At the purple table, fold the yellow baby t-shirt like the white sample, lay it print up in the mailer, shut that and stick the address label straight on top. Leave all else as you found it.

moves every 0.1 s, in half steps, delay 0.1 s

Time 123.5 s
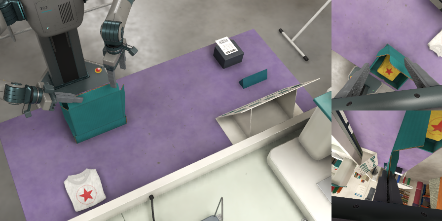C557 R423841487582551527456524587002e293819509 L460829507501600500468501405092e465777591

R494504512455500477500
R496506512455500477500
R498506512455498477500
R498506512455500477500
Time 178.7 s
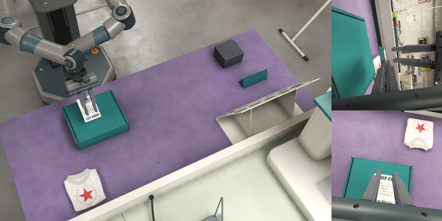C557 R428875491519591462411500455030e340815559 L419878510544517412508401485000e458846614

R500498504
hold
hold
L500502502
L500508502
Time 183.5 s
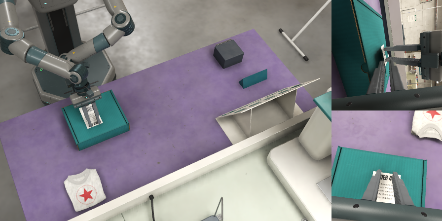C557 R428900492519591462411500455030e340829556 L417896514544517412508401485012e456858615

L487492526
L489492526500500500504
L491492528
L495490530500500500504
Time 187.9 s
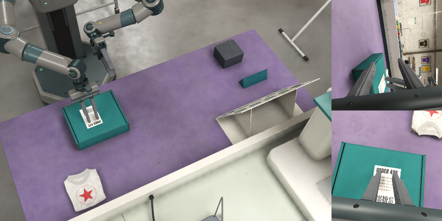C557 R426898497519590462411500455030e335826555 L446883555544518412508402484060e493847641

R496514506
R498514502
hold
hold
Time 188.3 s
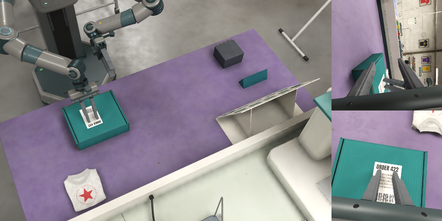C557 R425900498519591462411500455030e334826555 L446883555544518412508402484060e493847641

hold
R498494502
R498486504
R494480512
R489480522
R481488534
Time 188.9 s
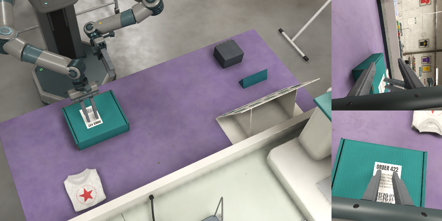C557 R425899498519591462411500455030e333826555 L446883554544518412508402484060e493847641

R479498539
R485506530
R490512516
R496514506
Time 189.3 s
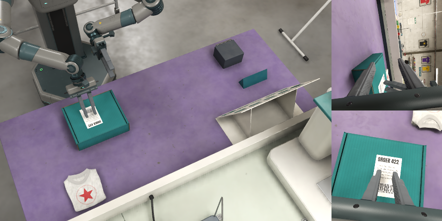C557 R423898504519590462411500455030e329824554 L446883555544518412508402484060e493847641

R498514502
R500508502
hold
hold
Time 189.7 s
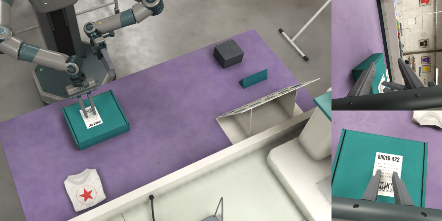C557 R422900504519591462411500455030e328825554 L446883555544518412508402484060e493847641

hold
R500492502
R498484504
R494480512e500484502
R487480522
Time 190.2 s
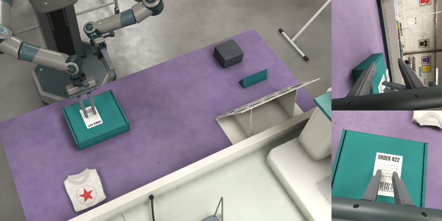C557 R422899504519591462411500455030e328824554 L446883554544518412508402484060e493847641

R481488534
R479498539
R485508530
R490514516
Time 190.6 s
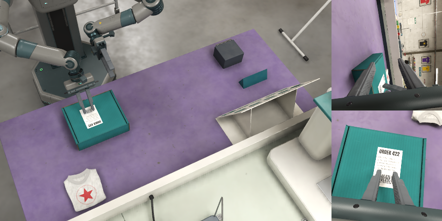C557 R420898509519590462411500455030e325821554 L446883555544518412508402484060e493847641

R498514506
R498512502
R500506502
hold
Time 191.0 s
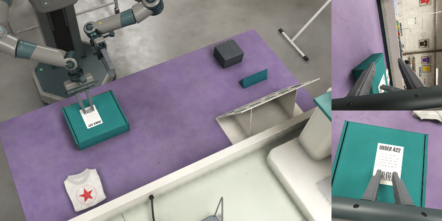C557 R419900511519591462411500455030e324822553 L446883554544518412508402484060e493847641

hold
R498498502 L500496502498500500507
R498492502 L502494504498500500515
R498484502 L506490508e506488506
R500474502 L510486510500500500507e508486510
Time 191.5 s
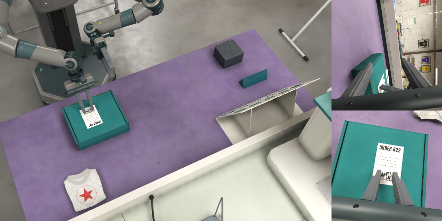C557 R419900511519591462411500455030e324822553 L446883555544517412508402485075e493847642

R500468502 L512480514e512480514
R498464504500500500517 L516478516500500500508e512488518
R496460504 L518476516e521484524
R494456508500500500533 L520476518500500500507
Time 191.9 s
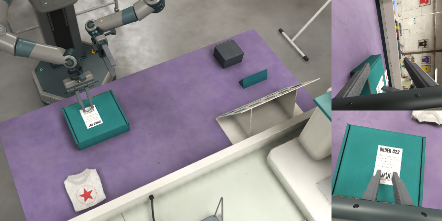C557 R419896511519591462411500455030e324819553 L448880556544517412508402485090e495844644

R490444510 L520472518
R486434516500500500516 L522472519500500500508
R482428520 L522472519
R481424522500500500517 L522472519500500500507
